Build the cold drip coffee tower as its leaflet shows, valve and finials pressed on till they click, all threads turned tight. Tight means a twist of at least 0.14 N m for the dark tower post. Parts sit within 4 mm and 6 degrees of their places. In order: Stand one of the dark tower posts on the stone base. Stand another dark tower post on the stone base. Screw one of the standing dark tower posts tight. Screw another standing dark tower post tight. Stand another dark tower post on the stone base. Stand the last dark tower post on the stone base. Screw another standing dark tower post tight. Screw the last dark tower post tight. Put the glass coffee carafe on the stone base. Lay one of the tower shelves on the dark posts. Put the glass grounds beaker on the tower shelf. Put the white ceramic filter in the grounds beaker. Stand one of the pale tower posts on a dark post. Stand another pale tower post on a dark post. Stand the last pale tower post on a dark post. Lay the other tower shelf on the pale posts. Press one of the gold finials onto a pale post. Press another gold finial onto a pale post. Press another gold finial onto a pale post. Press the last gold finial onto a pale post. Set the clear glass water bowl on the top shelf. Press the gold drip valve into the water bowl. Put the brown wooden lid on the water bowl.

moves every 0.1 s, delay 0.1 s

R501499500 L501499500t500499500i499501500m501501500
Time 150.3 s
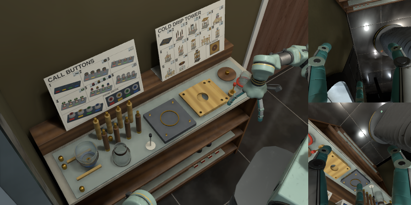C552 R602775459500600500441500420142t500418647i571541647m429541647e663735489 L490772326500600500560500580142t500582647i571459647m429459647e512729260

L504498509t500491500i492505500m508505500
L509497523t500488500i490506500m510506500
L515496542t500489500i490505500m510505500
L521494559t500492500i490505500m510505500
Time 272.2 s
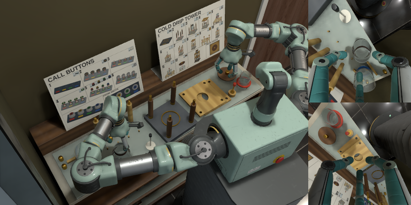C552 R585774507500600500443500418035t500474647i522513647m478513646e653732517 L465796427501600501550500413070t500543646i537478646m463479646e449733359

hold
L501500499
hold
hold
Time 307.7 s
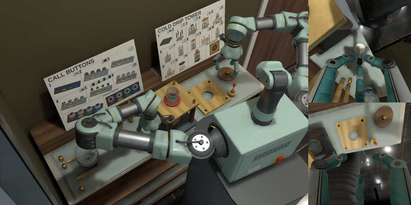C552 R586770508500600500599500487070t500457647i537522646m463521646e656714514 L497807442500600500557500418025t500521647i518490646m482490646e447731396

Lt500495500i496502500
Lt500496500i496502500m504502500
Lt500496500i496502500m504502500
Lt500498500i498501500m502501500
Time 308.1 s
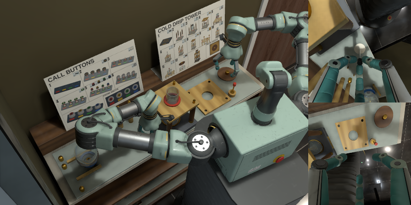C552 R586770508500600500599500487070t500457647i537522646m463521646e656714514 L497807443500600500558500418014t500515646i513492647m487492646e447731396

Lt500494497i492505496m508505496
Lt500488493i484509490m515509490
L501491499t500484491i480512486m520511486
L501478499i481511487m518511487
L501460499t500484491i480512486m520512486
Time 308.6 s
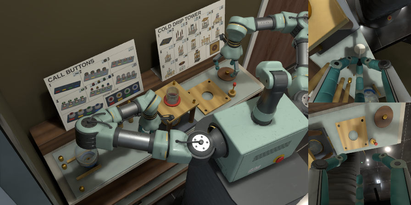C552 R586770508500600500599500487070t500457647i537522646m463521646e656714514 L497807443500600500558500418008t500512645i511494645m490494645e447731396

L501443499t500483491i479512485m521512486
L501430499
L501423499
L501421499t500484491m520512486e508459492
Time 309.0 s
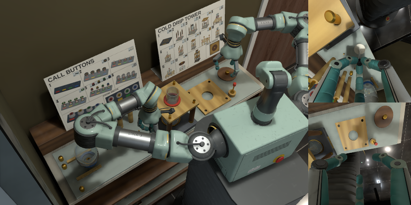C552 R586770508500600500599500487070t500457647i537522646m463521646e656714514 L497792443500600500558500418007t500511645i510494645m490494645e448724393

L502420500t500485491i480512486
L506422505i481512487m519512487
L513426515
L523435528
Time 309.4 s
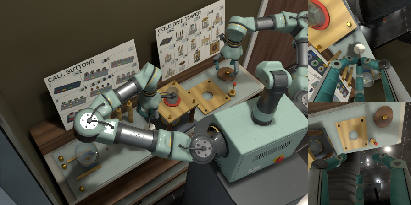C552 R586770508500600500599500487070t500457647i537522646m463521646e656714514 L497767443500600500558501418007t500511645i510494645m490494645e450711391

L532448542t500486492i481511487m518511487
L539458552m518511488
L543465557
L544471558
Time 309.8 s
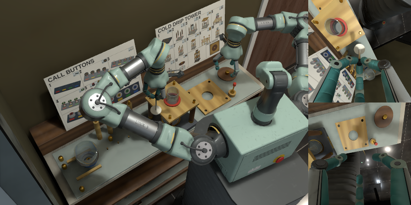C552 R585770508500600500599500487070t500457647i537522646m463521646e655714514 L505749454500600500557500418007t500511645i510494645m490494645e457698404

L543479557500501500500
L536493548
L525511533
L514518517
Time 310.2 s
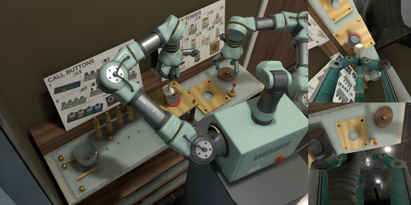C552 R586770508500600500599500487070t500457647i537522646m463521646e655714514 L518741473500600499557499418007t500511645i510494645m490494645e470690423

L505516506
hold
hold
hold
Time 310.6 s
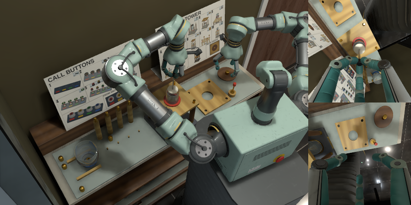C552 R586770508500600500599500487070t500457647i537522646m463521646e656714514 L522746477500600499557499418007t500511645i510494645m490494645e472692429

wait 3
Li482511488
hold
L499499499
hold
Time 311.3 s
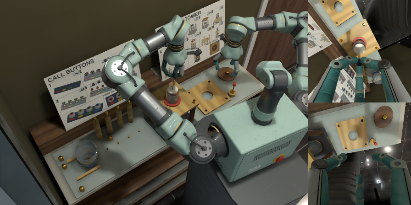C552 R586770508500600500599500487070t500457647i537522646m463521646e656714514 L522747477500600499557500418008t500511645i510494645m490494645e472693429

L500499499
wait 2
L501499498501500499500
L501500497
L501502497
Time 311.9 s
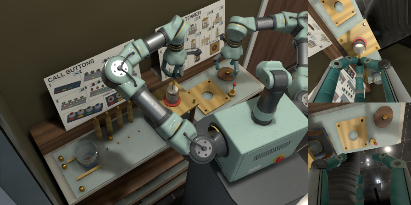C552 R586770508500600500599500487070t500457647i537522646m463521646e656714514 L522747477500600500557500418008t500511645i510494645m490494645e471693429

L501504497
L500507498
L500510499
L500516499
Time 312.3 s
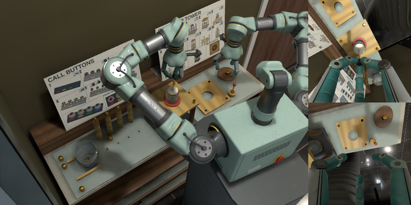C552 R586770508500600500599500487070t500457647i537522646m463521646e656714514 L522748477501600500557500418008t500511645i510494645m490494645e471694429

L500522499
L500529499
L500534498
L500537499
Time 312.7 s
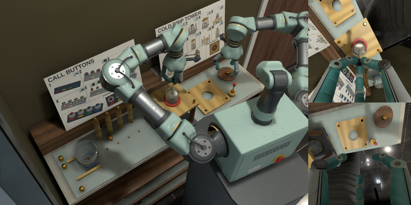C552 R586770508500600500599500487070t500457647i537522646m463521646e656714514 L522756477501600500557500418008t500511645i510494645m490494645e469698430

L501537498
L501532499
L501524499
L501515499
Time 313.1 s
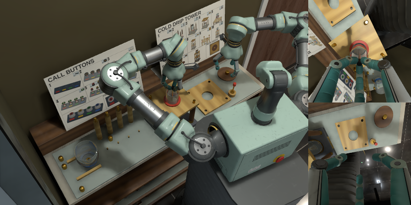C552 R586770508500600500599500487070t500457647i537522646m463521646e656714514 L522768477501600500557500418007t500511645i510494645m490494645e467705432

hold
hold
hold
hold
Lt500489494i486509491m513509491e501498500
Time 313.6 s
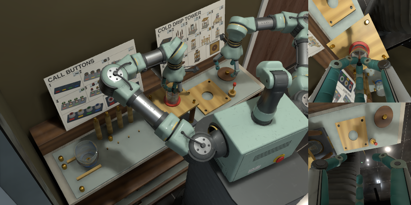C552 R586770508500600500599500487070t500457647i537522646m463521646e656714514 L522770477501600500557500418007t500511645i510494645m490494645e467707433

Lt500496498i495503497m505503497
L500500499500499500500t500501500i501500500m499500500
L500498498t500502500i502499500m498499500
L499486498t500503500i503498500m498498500
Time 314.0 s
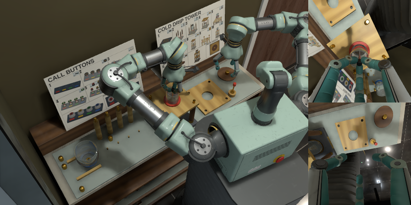C552 R586770508500600500599500487070t500457647i537522646m463521646e656714514 L522770477501600500557500418011t500513646i512493646m488493645e467706433

L496472498t500504500i503498500m497498500
L482463494500499500500t500511501i509495501m491495501
L465465489500496500500t500510501
L446481483500494500500
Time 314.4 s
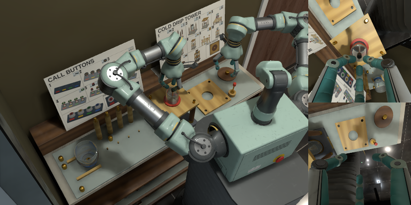C552 R586770508500600500599500487070t500457647i537522646m463521646e656714514 L519763477501600500558500418025t500521646i518489646m483490646e467703430

L432498480500492500500t500503500m497498500
L425512478500491500500i502499500m498499500
L423518478500491500500
L424519478500491501500
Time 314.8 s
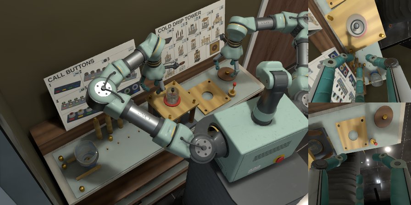C552 R586770508500600500599500487070t500457647i537522646m463521646e656714514 L498762471501600500565500424035t500526646i522487647m478487646e458703415

L425519478500491501500
L425519478499491501500
L424519478499491501500
L424519478500491501500
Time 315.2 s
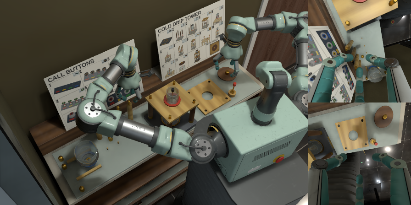C552 R586770508500600500599500487070t500457647i537522646m463521646e656714514 L473768464501600500572499431036t500526646i523487647m478487646e451710399

L424520478500491501500
L426521479500491501500
L430522480500491501500
L445524484500493501500
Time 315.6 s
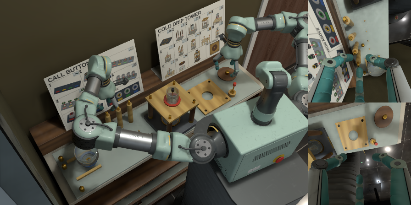C552 R585770508500600500599500487070t500457647i537522646m463521646e656714514 L449775458501600500579499438036t500526646i523487647m478487646e448717388

L462525488
L480519493500498501500
hold
hold
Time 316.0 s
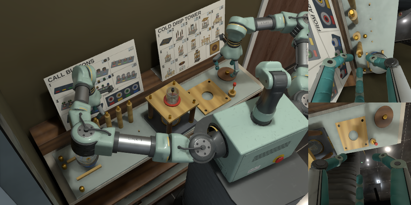C552 R585770508500600500599500487070t500457647i537522646m463521646e656714514 L436783454501600500582499442036t500526646i523487647m478487646e447721384

hold
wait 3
L503498500
hold
hold
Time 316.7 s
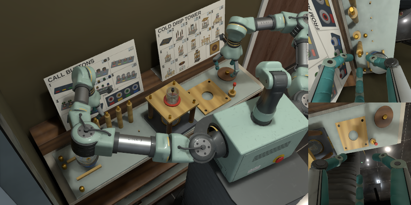C552 R585770508500600500599500487070t500457647i537522646m463521646e656714514 L436783454500600500582500442036t500526646i523487647m478487646e447722384

hold
hold
L502509500
L502520500
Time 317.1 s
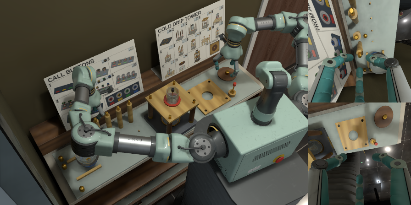C552 R585770508500600500599500487070t500457647i537522646m463521646e656714514 L436783454500600500582500442036t500526646i523487647m478487646e447722384

L502529499
L501532499
L501533499
L501531499500499501500
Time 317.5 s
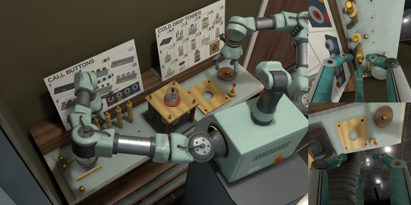C552 R585770508500600500599500487070t500457647i537522646m463521646e656714514 L436793455501600500582500442036t500526646i523487647m478487646e447725385

L502521499
L502511499
hold
L501500499500500500500
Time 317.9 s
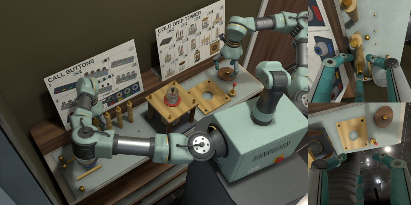C552 R585770508500600500599500487070t500457647i537522646m463521646e656714514 L436800455500600500582500443036t500526646i523487647m478487646e447728385

hold
hold
hold
Lt500492500i493504500m507504500
Lt500489500i490506500m510506500
